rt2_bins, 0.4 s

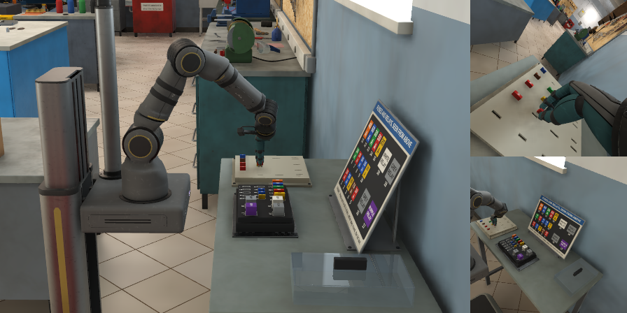R 397 239 34, 0 0 -100, 1 100 0, 1, tips 13 33 105, 20 47 106, 6 47 106. Base. Camera 313 -1685 681, 0 95 -31, 100 0 1

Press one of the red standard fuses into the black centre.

0 127 71 147 128 128 128 255 129 130 127 128 127 127 127 126 127 128 128 128
